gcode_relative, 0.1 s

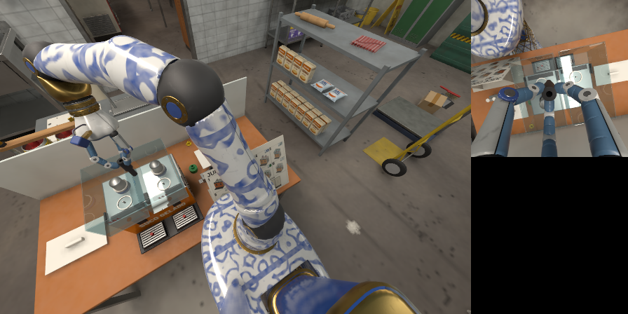R 386 278 468, -36 4 -93, 62 75 -20, 19, tips 0 -17 146, 14 9 146, -15 8 146. Base. Camera 1 117 878, 47 -27 -84, -49 -87 0

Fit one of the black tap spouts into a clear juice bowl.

G91 G1 X-7.2 Y23.1 Z-9.9 A0.4 B0.0 C1.2 S3.9
